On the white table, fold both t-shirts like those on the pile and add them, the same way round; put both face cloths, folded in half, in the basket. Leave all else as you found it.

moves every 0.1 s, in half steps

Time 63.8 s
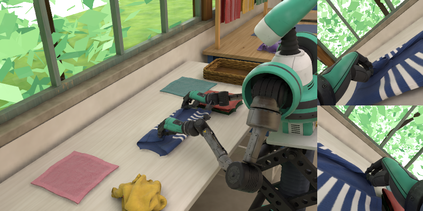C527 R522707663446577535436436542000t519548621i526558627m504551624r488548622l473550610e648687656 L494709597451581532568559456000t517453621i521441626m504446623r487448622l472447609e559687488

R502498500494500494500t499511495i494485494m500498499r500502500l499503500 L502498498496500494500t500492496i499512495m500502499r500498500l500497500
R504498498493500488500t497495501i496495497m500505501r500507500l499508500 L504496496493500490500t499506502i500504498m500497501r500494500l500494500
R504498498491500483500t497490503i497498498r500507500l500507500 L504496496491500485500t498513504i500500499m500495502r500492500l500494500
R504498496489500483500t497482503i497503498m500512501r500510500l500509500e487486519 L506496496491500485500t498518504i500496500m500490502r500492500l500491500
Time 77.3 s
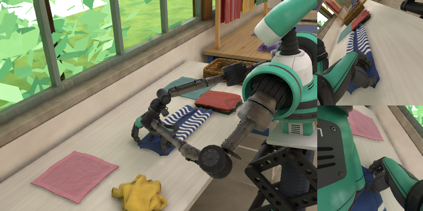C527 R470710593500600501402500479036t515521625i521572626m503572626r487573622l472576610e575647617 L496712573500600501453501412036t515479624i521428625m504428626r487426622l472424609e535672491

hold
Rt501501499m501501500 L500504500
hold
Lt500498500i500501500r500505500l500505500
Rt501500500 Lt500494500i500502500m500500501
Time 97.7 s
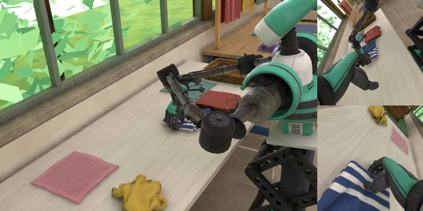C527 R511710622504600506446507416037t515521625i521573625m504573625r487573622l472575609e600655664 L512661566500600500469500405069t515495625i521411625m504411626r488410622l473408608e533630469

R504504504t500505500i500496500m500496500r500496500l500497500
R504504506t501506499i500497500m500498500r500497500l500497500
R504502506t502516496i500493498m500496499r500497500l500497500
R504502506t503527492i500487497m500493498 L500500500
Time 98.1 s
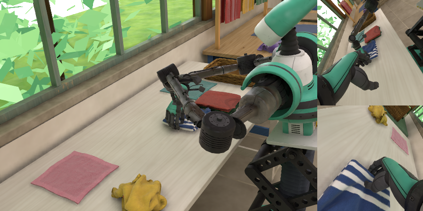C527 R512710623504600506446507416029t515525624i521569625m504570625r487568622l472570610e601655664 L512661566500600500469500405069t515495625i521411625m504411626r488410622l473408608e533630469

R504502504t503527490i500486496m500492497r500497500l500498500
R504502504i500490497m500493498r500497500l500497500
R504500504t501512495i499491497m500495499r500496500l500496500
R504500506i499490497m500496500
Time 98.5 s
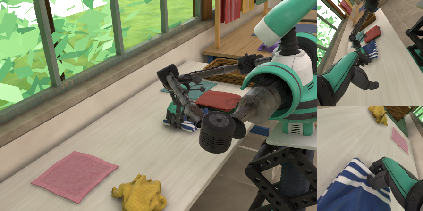C527 R512711624504600506446507416001t517545619i521561623m504562623r487564622l472566610e601655665 L512661566500600500469500405069t515495625i521411625m504411626r488410622l473408608e533630469

R504500506t501511496i499489497m500496500r500497499l501497500
R504500506t502512495i500488497m500495499r500497499l500497500
R504500506t502513495r500497500l500497500
R504500504t502514494i499486496m500494499r500497500l500497500
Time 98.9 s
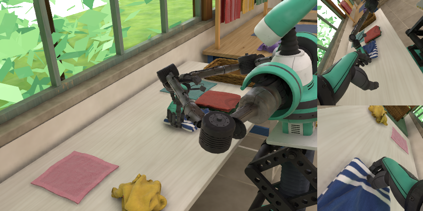C527 R513711625504600506446507416000t517546620i521561625m504561624r487561622l472562610e602655666 L512661566500600500469500405069t515495625i521411625m504411626r488410622l473408608e533630469

Rr500497500
Rt501515493i499485495m501494498r500497500l500498500
Rt502516493i500485495m501494498r500497500l500498500
hold
Rt502517492i499484494m500494498l500498500
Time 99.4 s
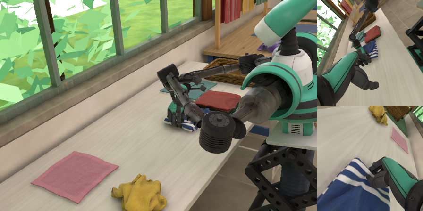C527 R513711625504600506446507416000t517546621i521561625m504559624r487557622l472558610e602655666 L512661566500600500469500405069t515495625i521411625m504411626r488410622l473408608e533630469

Rm500493498r500498500
Ri499483494
hold
Rt502518491l500499500
Ri500483494r500499499
Rm500493497
R502496502r500499500
R502482502502500498500t502519491i498483493r500499500l500499500
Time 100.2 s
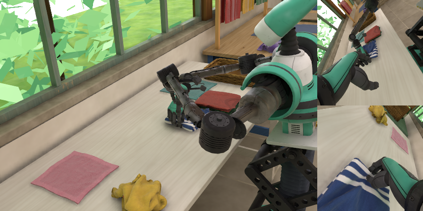C527 R513710626504600506446507416000t517545621i522561626m503558625r487555622l472556610e603655666 L512661566500600500469500405069t515495625i521411625m504411626r488410622l473408608e533630469

R502464502504500496500m501493497
R500446502508500497500i499482493r500499500e490466507
R502436504508500495500r500499500e489458509
R503430508508500495500
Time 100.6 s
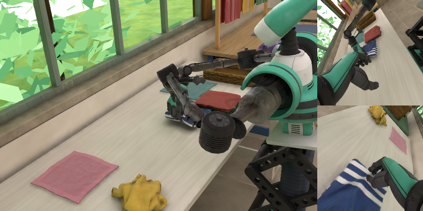C527 R514699626507599511446513417000t517545621i522561626m504558625r487554622l472555610e601649667 L512661566500600500469500405069t515495625i521411625m504411626r488410622l473408608e533630469

R507430510508502495500
R509430513508502495500
R511432515508504495500
R513432519508504495500
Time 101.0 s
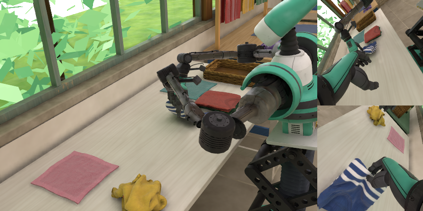C527 R516687629510598516445519419000t517545621i522561626m504558625r487554622l472555610e600642669 L512661566500600500469500405069t515495625i521411625m504411626r488410622l473408608e533630469

R515434519508502495500t501520490
R515434519508502495500
R515434521506504492500r500499500
R515434521506506494500e502458506
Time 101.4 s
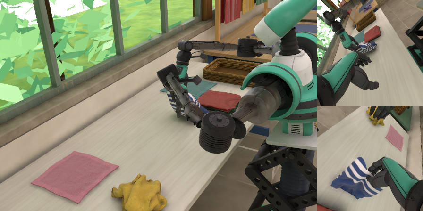C527 R519672634515596521444526421000t517545621i522561626m504558625r487554622l472555610e600635671 L512661566500600500469500405069t515495625i521411625m504411626r488410622l473408608e533630469

R515434521506508494500
R515434521506508496500
R515434519504508494500
R515434521504508494500
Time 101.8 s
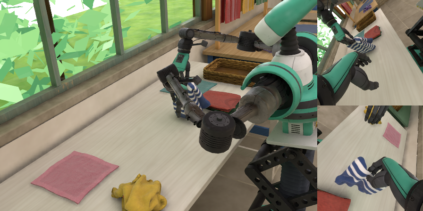C527 R523658638520595524441531426000t517545621i522561626m504558625r487553622l472555610e601628672 L512661566500600500469500405069t515495625i521411625m504411626r488410622l473408608e533630469

R515438519506508496500
R513452517504506496500
R509466511502504498500
R504484506502502498500
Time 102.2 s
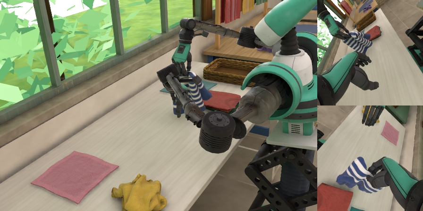C527 R525650641522594525438534429000t517545621i522561626m504558625r487553622l472555610e602623672 L512661566500600500469500405069t515495625i521411625m504411626r488410622l473408608e533630469

hold
hold
hold
hold
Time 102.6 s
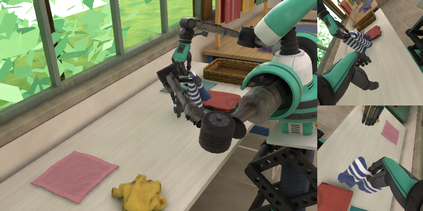C527 R525650641523594526438534429000t517545621i522561626m504558625r487553622l472555610e602623672 L512661566500600500469500405069t515495625i521411625m504411626r488410622l473408608e533630469

hold
hold
hold
hold
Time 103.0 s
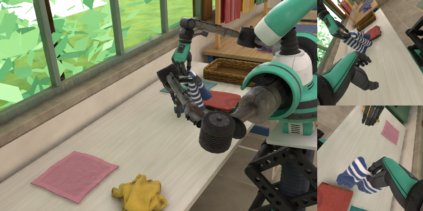C527 R525650641523594526438534429000t517545621i522561626m504558625r487553622l472555610e602623672 L512661566500600500469500405069t515495625i521411625m504411626r488410622l473408608e533630469

hold
hold
hold
hold
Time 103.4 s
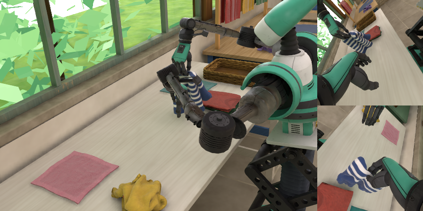C527 R525650641523594526438534429000t517545621i522561626m504558625r487553622l472555610e602623672 L512661566500600500469500405069t515495625i521411625m504411626r488410622l473408608e533630469

hold
hold
hold
hold
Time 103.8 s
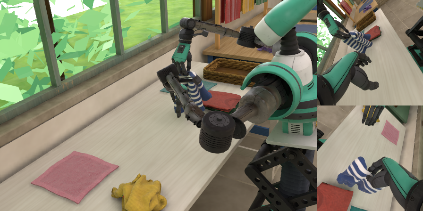C527 R525650641523594526438534429000t517545621i522561626m504558625r487553622l472555610e602623672 L512661566500600500469500405069t515495625i521411625m504411626r488410622l473408608e533630469

hold
hold
hold
hold
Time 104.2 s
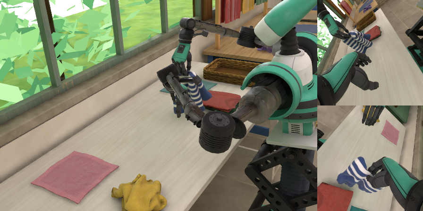C527 R525650641523594526438534429000t517545621i522561626m504558625r487553622l472555610e602623672 L512661566500600500469500405069t515495625i521411625m504411626r488410622l473408608e533630469

hold
hold
hold
hold
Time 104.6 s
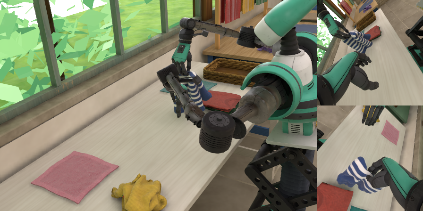C527 R525650641523594526438534429000t517545621i522561626m504558625r487553622l472555610e602623672 L512661566500600500469500405069t515495625i521411625m504411626r488410622l473408608e533630469

hold
hold
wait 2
R506496502500506500500
R513494509500512500500
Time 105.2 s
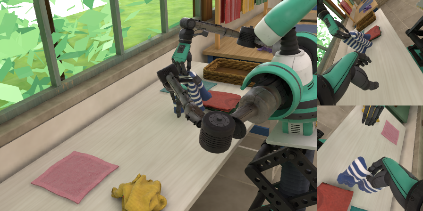C527 R525649641523594526437534430000t517545621i522561626m504558625r487553622l472555610e602623672 L512661566500600500469500405069t515495625i521411625m504411626r488410622l473408608e533630469

R521492515500520500500
R525492520500526498500
R529490520502528498500e531490520
R531490520502528498500
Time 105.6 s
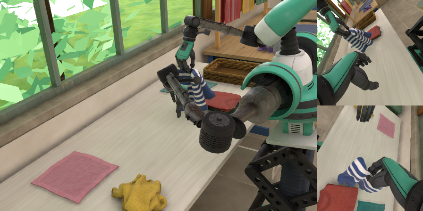C527 R530648645527594522427535441000t517545621i522561626m504558625r487553622l472555610e607622676 L512661566500600500469500405069t515495625i521411625m504411626r488410622l473408608e533630469

R533492518502528498500
R533492518500528498500
R535492520500528498500
R535492520500528498500
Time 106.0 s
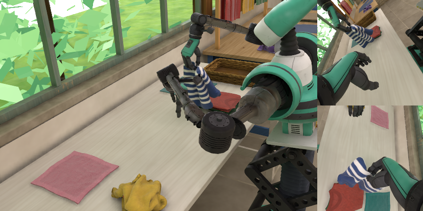C527 R537647648532593516417536457000t516545621i522560626m504558625r487553622l472555610e614621679 L512661566500600500469500405069t515495625i521411625m504411626r488410622l473408608e533630469

R535494520502528498500
R537496518502528498500
R539496518502528498500
R539496518500528498500
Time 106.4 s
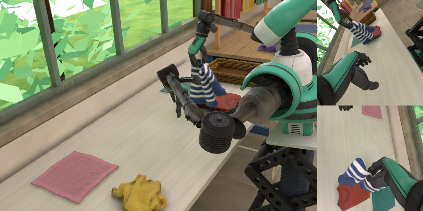C527 R545646652536593510411537475000t516545621i522560626m504558625r487553622l472555610e622621683 L512661566500600500469500405069t515495625i521411625m504411626r488410622l473408608e533630469

R541498519500528500500
R541500519500528500500
R543500519500528500500
R545498519500526498500e550494509
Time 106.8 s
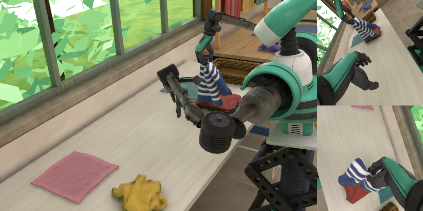C527 R553646656537593503407537493000t516545621i522560626m504558625r487553622l472555610e631622685 L512661566500600500469500405069t515495625i521411625m504411626r488410622l473408608e533630469

R547498519500526498500
R547498517500528500500
R549502517500528500500
R551500517500528500500
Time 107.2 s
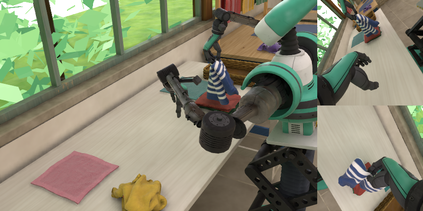C527 R563646659537593495408537511000t515545621i522560626m504558625r487553622l472555610e642622686 L512661566500600500469500405069t515495625i521411625m504411626r488410622l473408608e533630469

R553500517500528498500
R553500517500528498500
R555502515500528500500
R557502516500528500500
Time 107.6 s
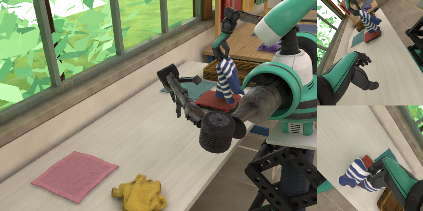C527 R574646662535593488412537529000t515545621i522560626m504558625r487553622l472555610e654622686 L512661566500600500469500405069t515495625i521411625m504411626r488410622l473408608e533630469

R559502516500528498500
R557502516500526498500
R545502513500520500500
R532502508500514500500
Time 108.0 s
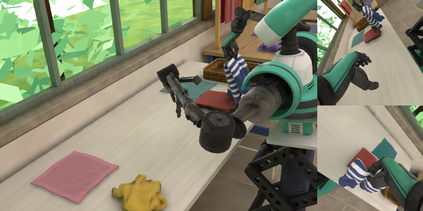C527 R585647665533593482419537544000t515545621i522560626m504558625r487553622l472555610e666623683 L512661566500600500469500405069t515495625i521411625m504411626r488410622l473408608e533630469

R516500503500508498500
R506500500
hold
hold
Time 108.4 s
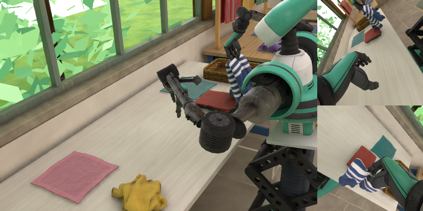C527 R587647665533592481420538547000t515545621i522560626m504558625r487553622l472555610e668623683 L512661566500600500469500405069t515495625i521411625m504411626r488410622l473408608e533630469

hold
hold
hold
hold
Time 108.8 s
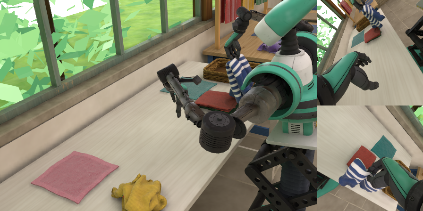C527 R587647665533592481420538547000t515545621i522560626m504558625r487553622l472555610e668623683 L512661566500600500469500405069t515495625i521411625m504411626r488410622l473408608e533630469

hold
hold
hold
hold
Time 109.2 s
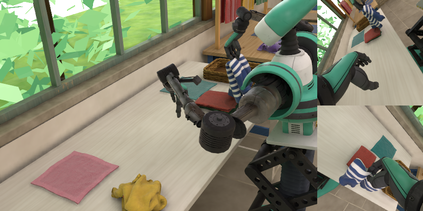C527 R587647665533592481420538547000t515545621i522560626m504558625r487553622l472555610e668623683 L512661566500600500469500405069t515495625i521411625m504411626r488410622l473408608e533630469

hold
hold
hold
hold
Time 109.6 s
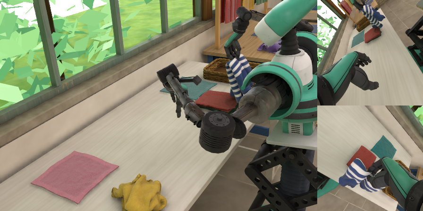C527 R587647665533592481420538547000t515545621i522560626m504558625r487553622l472555610e668623683 L512661566500600500469500405069t515495625i521411625m504411626r488410622l473408608e533630469

hold
hold
hold
hold
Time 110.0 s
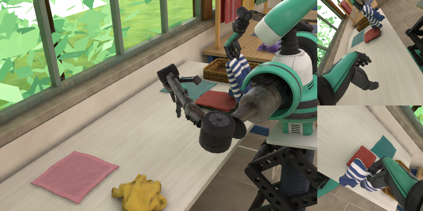C527 R587647665533592481420538547000t515545621i522560626m504558625r487553622l472555610e668623683 L512661566500600500469500405069t515495625i521411625m504411626r488410622l473408608e533630469

hold
hold
hold
hold
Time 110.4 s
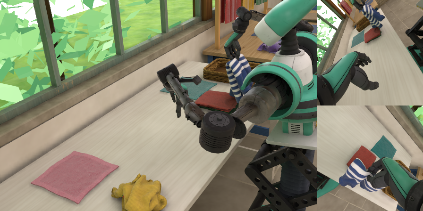C527 R587647665533592481420538547000t515545621i522560626m504558625r487553622l472555610e668623683 L512661566500600500469500405069t515495625i521411625m504411626r488410622l473408608e533630469

hold
hold
hold
hold
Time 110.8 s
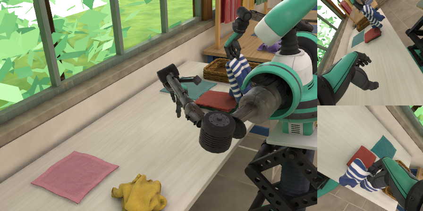C527 R587647665533592481420538547000t515545621i522560626m504558625r487553622l472555610e668623683 L512661566500600500469500405069t515495625i521411625m504411626r488410622l473408608e533630469

hold
hold
R504504498500508502500
R508510497502516502500
R510516497502526500500
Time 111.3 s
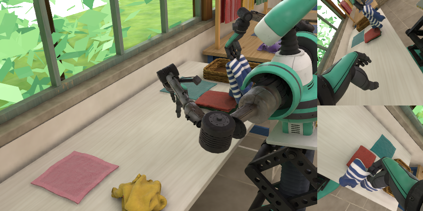C527 R588648665531593479423537551000t515545621i522560626m504558625r487553622l472555610e670623682 L512661566500600500469500405069t515495625i521411625m504411626r488410622l473408608e533630469

R510520497500530500500
R508522499500534500500
R504522500500532500500
R496522504500524498500
